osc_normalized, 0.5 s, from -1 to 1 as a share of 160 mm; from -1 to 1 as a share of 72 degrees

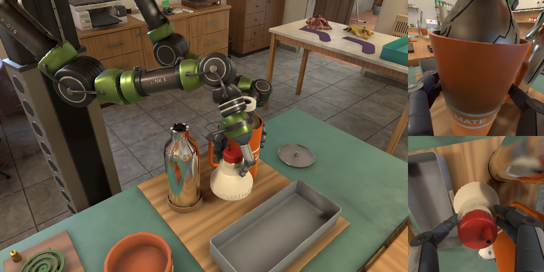R 658 26 1034, 0 0 -100, -95 31 0, 56, tips 0 -36 145, 12 37 147, -12 37 146. L 607 156 1003, 55 -81 -19, -83 -56 0, 96, tips 0 55 145, 12 -58 146, -12 -58 146. Base. Camera 936 -453 1520, -49 64 -59, 80 60 -1

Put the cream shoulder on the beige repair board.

[0.002, -0.003, -0.388, 0.000, -0.001, -0.063, 0.31, 0.000, -0.163, 0.043, 0.000, 0.141, 0.027, 0.000, 0.141, 0.025, 0.000, 0.000, 0.000, 0.000, 0.000, 0.000, -0.28, 0.000, 0.000, 0.000, 0.000, 0.000, 0.000, 0.000, 0.000, 0.000, 0.000, 0.000, 0.000]
